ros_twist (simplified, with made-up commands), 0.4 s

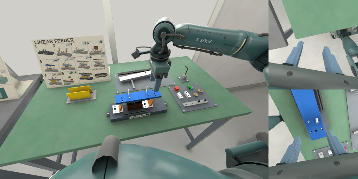R 424 -167 187, -1 0 -100, 100 -9 -1, 58. L 329 413 233, 1 0 -100, -43 -90 -1, 45. Base. Head -11 45. Camera 109 -16 489, 69 -14 -71, -19 -98 0

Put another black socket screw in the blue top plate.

right_twist: {linear: {x: -0.020, y: -0.242, z: -0.013}, angular: {x: 0.00, y: -0.01, z: -0.35}}
right_gripper: {position: 0.058}
left_twist: {linear: {x: 0.000, y: 0.000, z: 0.000}, angular: {x: 0.00, y: 0.00, z: 0.00}}
left_gripper: {position: 0.045}
cmd_vel: {linear: {x: 0.000, y: 0.000}, angular: {z: 0.000}}
head: {pan: 0.00, tilt: 0.00}
